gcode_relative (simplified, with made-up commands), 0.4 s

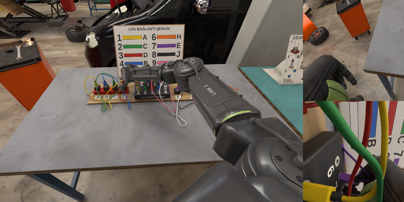R 643 -410 888, -23 -73 -65, 93 -35 6, 1, tips 14 36 124, 16 58 126, 7 45 63, -11 43 56, -22 42 51. L 401 364 1036, 3 -16 -99, -98 -18 0, 11, tips 15 -28 124, 15 -66 125, 6 -43 75, -10 -40 66, -22 -39 59. Base. Head -33 45. Camera 90 -41 1376, 59 -38 -71, -54 -84 0

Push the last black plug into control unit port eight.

T1 G91 G1 X-0.2 Y0.1 Z-2.2 A0.0 B0.0 C0.0 S0.0
